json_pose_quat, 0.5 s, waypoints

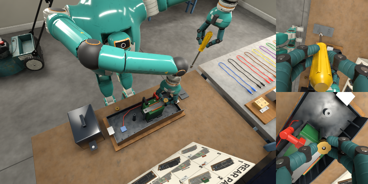R 477 93 150, 3 1 -100, 75 66 3, 13, tips 0 -15 145, 12 16 146, -12 16 146. L 391 317 364, 0 0 -100, 99 16 0, 13, tips 0 16 145, 12 -12 145, -12 -16 146. Base. Camera 704 -227 742, -46 31 -83, 47 88 6
{"right": {"position": [0.477, 0.093, 0.150], "rotation": [0.010, 0.411, 0.912, 0.011], "gripper": 0.013, "thumb": [0.000, -0.015, 0.145], "index": [0.012, 0.016, 0.146], "middle": [-0.012, 0.016, 0.146]}, "left": {"position": [0.391, 0.317, 0.364], "rotation": [0.000, 0.646, 0.763, -0.001], "gripper": 0.013, "thumb": [0.000, 0.016, 0.145], "index": [0.012, -0.012, 0.145], "middle": [-0.012, -0.016, 0.146]}, "base": [0.000, 0.000, 0.000]}

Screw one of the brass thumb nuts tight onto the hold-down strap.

{"right": {"position": [0.475, 0.097, 0.150], "rotation": [0.012, 0.853, 0.521, 0.007], "gripper": 0.000, "thumb": [0.000, 0.000, 0.137], "index": [0.012, 0.003, 0.141], "middle": [-0.012, 0.004, 0.142]}, "left": {"position": [0.391, 0.318, 0.364], "gripper": 0.000, "thumb": [0.000, -0.005, 0.135], "index": [0.012, -0.002, 0.141], "middle": [-0.012, 0.004, 0.137]}}
